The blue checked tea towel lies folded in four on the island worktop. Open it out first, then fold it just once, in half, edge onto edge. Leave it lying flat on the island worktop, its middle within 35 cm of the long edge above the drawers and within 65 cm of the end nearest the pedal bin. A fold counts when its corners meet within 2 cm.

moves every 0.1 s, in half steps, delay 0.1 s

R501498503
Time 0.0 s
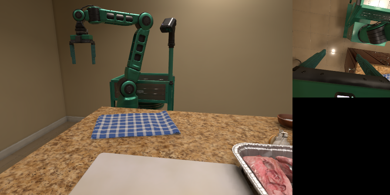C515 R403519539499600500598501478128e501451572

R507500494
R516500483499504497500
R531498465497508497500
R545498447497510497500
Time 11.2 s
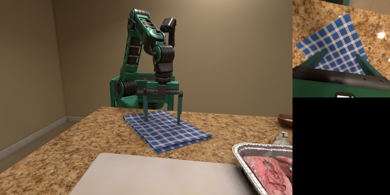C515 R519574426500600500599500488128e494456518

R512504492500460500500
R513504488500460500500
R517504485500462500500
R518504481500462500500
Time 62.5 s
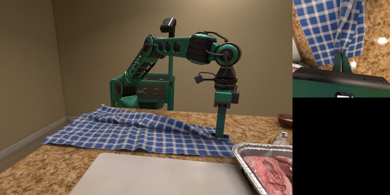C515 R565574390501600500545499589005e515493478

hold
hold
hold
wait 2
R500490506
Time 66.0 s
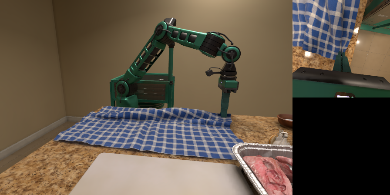C515 R592574442500600500519500598002e531473517

R501498509500500500540
R501498513500500500540
R503494519500500500540
R504482521500500500522
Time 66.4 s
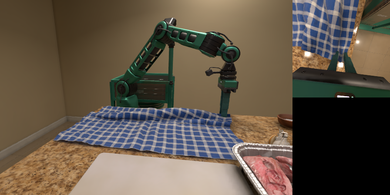C515 R592573444500600500519499598042e531472519

R503468519
R498452514
R491436505499504502500
R478422491499510502500
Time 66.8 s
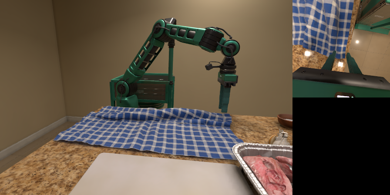C515 R592564446500600500520500598044e527469520

R460420475500518500500
R440448456500526500500
R422478441500532500500
R416500436500534500500
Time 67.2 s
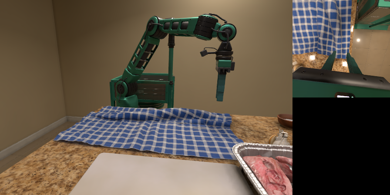C515 R580553437500600500537500593044e518466516

R414502435500534500500
R413504433500536500500
R414504435499536502500
R416504436499534502500
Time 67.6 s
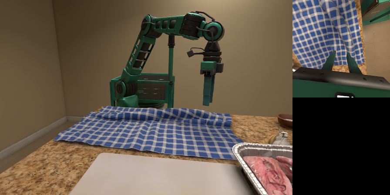C515 R561553422500600500560500580044e511465510

R417504434499534502500
R413504433498536499500
R418502437498536499500
R414502435499536502500
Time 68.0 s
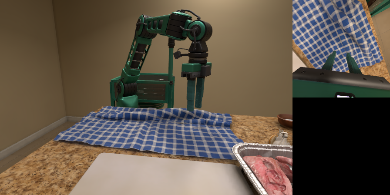C515 R543554408501600500579500561044e503467501

R417504434499534502500
R415504433498536499500
R418502437500534500500
R421502440499532502500
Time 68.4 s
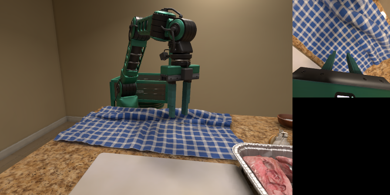C515 R524555393500600500592500538044e495471491

R433504447499528502500
R450500463498522499500
R465502475498514499500
R485498490
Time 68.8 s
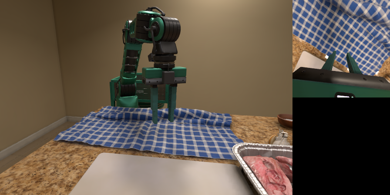C515 R513556384501600500597499522044e489475485

R496500499499502502500
hold
hold
R493500517500494500500
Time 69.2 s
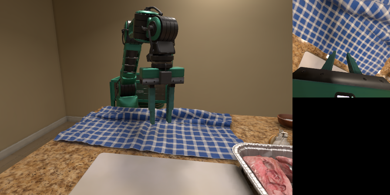C515 R512556383500600500598500521044e489475484

R482500534500488500500
R469502556500482500500
R460504572500476500500
R450504586500470500500e507470546
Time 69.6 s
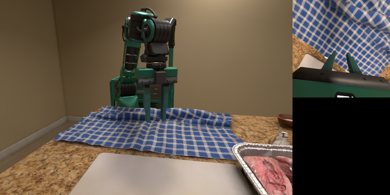C515 R506557393500600500594500534044e489467494

R448504591500468500500
R447506595500468500500
R447506595501468503500
R447504593501468503500
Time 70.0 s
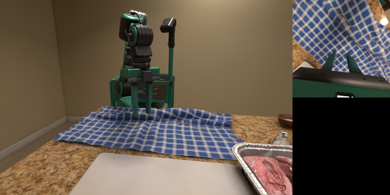C515 R494559413501600500583500555044e491458512

R445504594501466503500
R445504594500466500500
R446504597500466500500
R445504594499468502500
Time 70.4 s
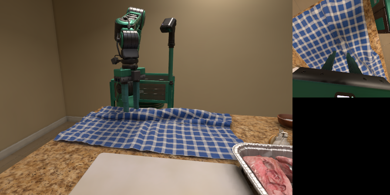C515 R482561432501600499567499574044e487450530

R446504597501468503500
R447502595501468503500
R450502592501468503500
R451502590499468502500
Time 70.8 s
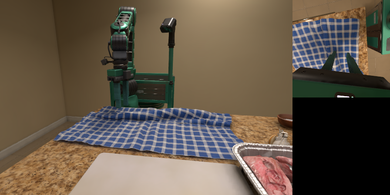C515 R470563452501600500547499588044e470446548

R459500576499472502500
R466498562500480500500
R479500541502488501500
R492498520501494503500
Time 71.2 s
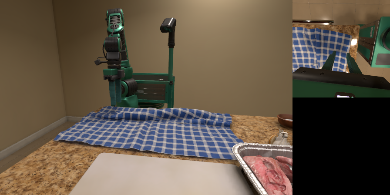C515 R463563464501600500533500594044e454446559

hold
R502498505
hold
R502500505
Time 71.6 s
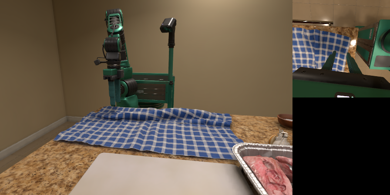C515 R463564465500600500532500595044e454446560

R502512501
R501524498
R501532498
R500532500
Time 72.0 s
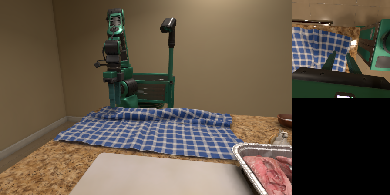C515 R462569464500600500532500595044e458446556

R502524501
R503516503
R500512504
R500512504
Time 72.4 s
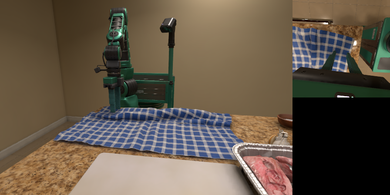C515 R462574464500600500532500595044e463446553

hold
R502502505500500500497
R502502505500500500490
R502500505500500500490
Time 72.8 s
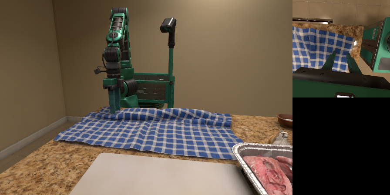C515 R462574464500600501532499595044e464446552

R502500505498500499490
hold
R503502503499500502509
hold
